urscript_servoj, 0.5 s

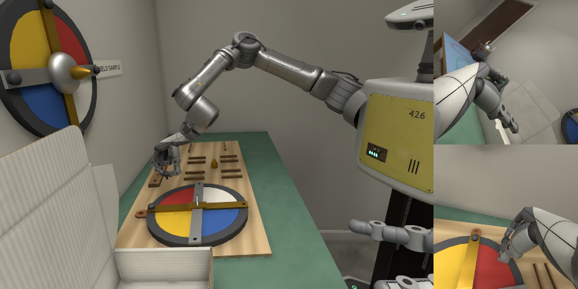R joints 112 61 -119 93 -108 52 -72, 714 -267 106, 18 16 -97, 78 -63 4, 7, tips 17 34 122, 18 67 123, 7 47 73, -11 45 64. L joints 5 29 26 144 -152 59 -81, 538 297 249, 81 -59 2, -58 -81 -9, 104, tips 9 10 133, 25 -112 135, 6 -113 135, -11 -113 131. Torso joints 651. Base. Camera 747 447 452, -26 -90 -34, -96 29 -4
servoj([1.9461, 1.0655, -2.0758, 1.6310, -1.8907, 0.9137, -1.2543]) # right
rq_move(237) # right
set_thumb([0.017, 0.034, 0.122]) # right
set_index([0.018, 0.067, 0.123]) # right
set_middle([0.007, 0.047, 0.073]) # right
set_ring([-0.011, 0.045, 0.064]) # right
servoj([0.0865, 0.5028, 0.4550, 2.5181, -2.6461, 1.0331, -1.4098]) # left
rq_move(0) # left
set_thumb([0.009, 0.010, 0.133]) # left
set_index([0.025, -0.112, 0.135]) # left
set_middle([0.006, -0.113, 0.135]) # left
set_ring([-0.011, -0.113, 0.131]) # left
set_torso([0.651])
set_base([0.000, 0.000, 0.0000])

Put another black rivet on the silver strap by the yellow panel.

servoj([1.9739, 0.9056, -2.0155, 1.6809, -1.9001, 0.9073, -1.2115]) # right
rq_move(255) # right
set_thumb([0.017, 0.036, 0.121]) # right
set_index([0.019, 0.064, 0.123]) # right
set_ring([-0.011, 0.045, 0.065]) # right
servoj([0.0851, 0.5026, 0.4547, 2.5179, -2.6458, 1.0313, -1.4104]) # left
set_base([0.000, 0.000, 0.0004])
